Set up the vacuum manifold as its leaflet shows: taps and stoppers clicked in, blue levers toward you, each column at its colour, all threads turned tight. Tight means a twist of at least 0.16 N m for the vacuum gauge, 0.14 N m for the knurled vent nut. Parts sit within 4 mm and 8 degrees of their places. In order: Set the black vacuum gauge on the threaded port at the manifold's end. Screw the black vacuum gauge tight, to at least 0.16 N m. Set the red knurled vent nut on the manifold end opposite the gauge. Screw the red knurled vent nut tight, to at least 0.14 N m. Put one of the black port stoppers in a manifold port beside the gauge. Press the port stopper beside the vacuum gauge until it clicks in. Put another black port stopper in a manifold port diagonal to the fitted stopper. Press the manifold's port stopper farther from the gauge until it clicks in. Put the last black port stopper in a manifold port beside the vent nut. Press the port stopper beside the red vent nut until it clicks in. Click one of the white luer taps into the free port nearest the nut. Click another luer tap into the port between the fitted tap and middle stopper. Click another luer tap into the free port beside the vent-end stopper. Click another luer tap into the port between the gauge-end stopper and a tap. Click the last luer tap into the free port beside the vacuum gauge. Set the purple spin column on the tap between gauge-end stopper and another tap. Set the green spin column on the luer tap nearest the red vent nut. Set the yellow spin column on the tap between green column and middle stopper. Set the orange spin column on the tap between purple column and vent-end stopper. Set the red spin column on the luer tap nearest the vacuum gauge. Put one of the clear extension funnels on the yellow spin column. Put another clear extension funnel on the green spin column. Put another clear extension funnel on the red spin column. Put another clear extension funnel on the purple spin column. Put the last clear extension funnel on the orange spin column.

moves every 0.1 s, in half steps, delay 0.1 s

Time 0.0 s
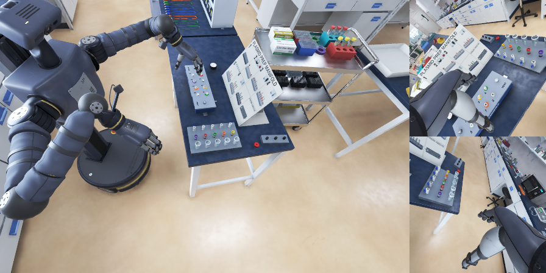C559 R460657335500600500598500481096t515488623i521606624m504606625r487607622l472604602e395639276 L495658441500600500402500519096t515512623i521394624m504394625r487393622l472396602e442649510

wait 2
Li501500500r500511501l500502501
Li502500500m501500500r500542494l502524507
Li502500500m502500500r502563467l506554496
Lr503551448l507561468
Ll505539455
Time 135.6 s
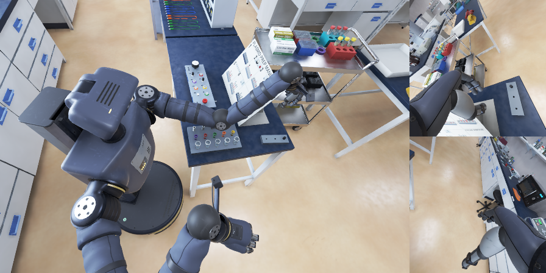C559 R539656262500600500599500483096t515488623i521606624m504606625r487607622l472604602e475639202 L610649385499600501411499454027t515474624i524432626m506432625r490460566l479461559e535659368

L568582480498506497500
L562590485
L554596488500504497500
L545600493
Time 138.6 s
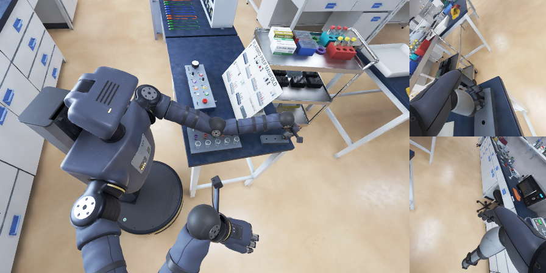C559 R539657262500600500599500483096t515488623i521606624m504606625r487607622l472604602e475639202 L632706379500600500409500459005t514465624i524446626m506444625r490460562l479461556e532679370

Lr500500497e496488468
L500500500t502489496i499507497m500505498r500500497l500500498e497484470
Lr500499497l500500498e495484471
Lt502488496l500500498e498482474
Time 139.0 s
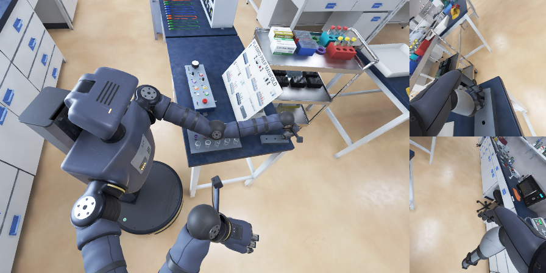C559 R539657261500600500599500483096t515488623i521606624m504606625r487607622l472604602e475639202 L632706379499600500409499459005t514465624i525447626m506444625r491460559l479460554e532676365

Li498507498l500499498e498478474
Lr499499499e498476474
Le497476477
Le498476481
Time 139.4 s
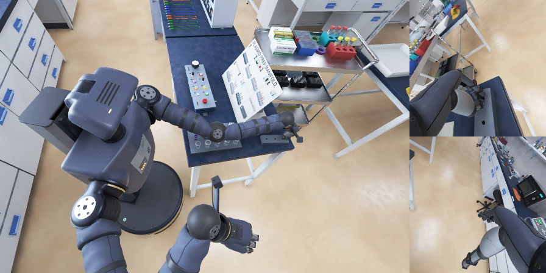C559 R538657261500600500599500483096t515488623i521606624m504606625r487607622l472604602e475639202 L632706379499600500409500459004t515465624i525447626m506443625r490459557l479459552e531671359

Lr500499499l500499499e495474481
hold
hold
hold
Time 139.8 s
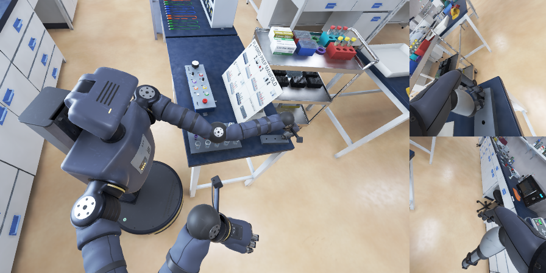C559 R539657261500600500599500483096t515488623i521606624m504606625r487607622l472604602e475639202 L632706379500600500409500459004t515465624i525447626m506443625r490458556l478459551e531667356

L500488500
L498472501
L498446501r500499500e504484505
L497426502e507480512
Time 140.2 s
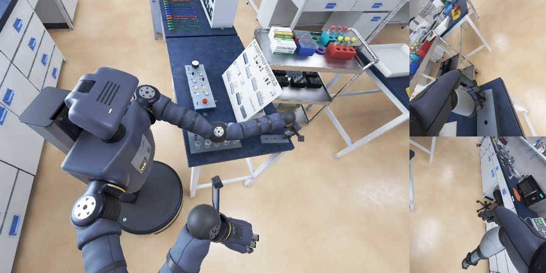C559 R539657261500600500599500483096t515488623i521606624m504606625r487607622l472604602e475639202 L632700379500600500409500459004t515465624i525447626m506443625r490458556l478458551e532665357

L494404505t502488497e509474518
L488394507e509468518
L480390510e507470520
L474390512t503488496i497507497m500506497e507472522
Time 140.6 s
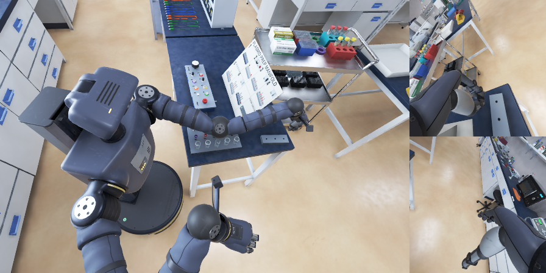C559 R539656262500600500599500483096t515488623i521606624m504606625r487607622l472604602e475639202 L630681380500600500409500459004t515464624i525447626m506443625r490457556l478458551e533661359

L466394518e507476525
L459398522e508480527
L451404528e508486530
L443408531e508488537
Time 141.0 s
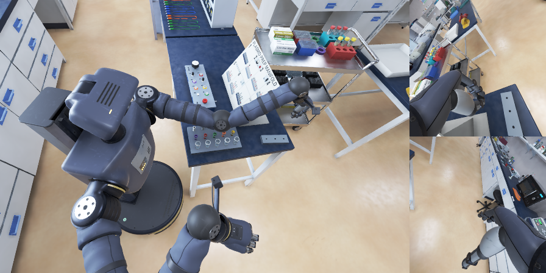C559 R539657262500600500599500483096t515488623i521606624m504606625r487607622l472604602e475640202 L622659384500600501409500459004t515464624i524446626m506444625r490457556l478458551e535656364

L436416534e506492534
L428426541
L420434544
L414442546
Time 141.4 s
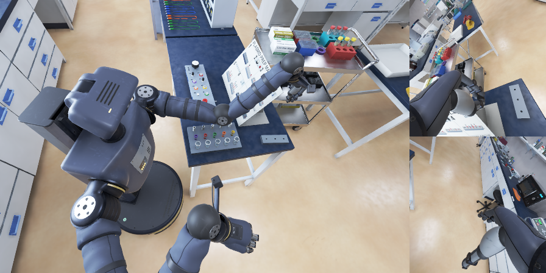C559 R539656262500600500599500483096t515488623i521606624m504606625r487607622l472604602e475639202 L608641392500600500409500459004t516464624i524446626m506444625r490457556l478458551e536654370

L411452548501500502500e497482482
L408460551e488468449
L403472552500506503500e484460444
L400482554501512502500e482456448
